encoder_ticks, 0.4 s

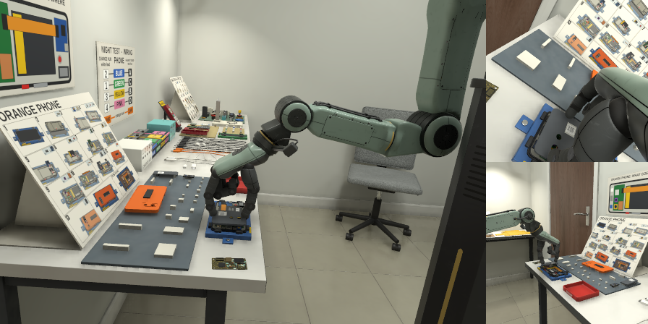R joints -68 -9 110 -5 -64 9, 246 407 52, 0 -1 -100, 50 86 -1, 35, tips 20 20 148, 20 94 150, 8 54 76, -14 51 67. Torso joints 700. Base. Camera -387 771 376, 82 -50 -27, -50 -86 8
1279,1947,3294,1987,1317,2145,35,20,20,148,20,94,150,8,54,76,-14,51,67,700,0,0,2048

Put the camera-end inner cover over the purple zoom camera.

1334,1934,3276,2090,1367,2093,19,20,30,147,20,86,149,8,53,77,-14,51,68,700,0,0,2048
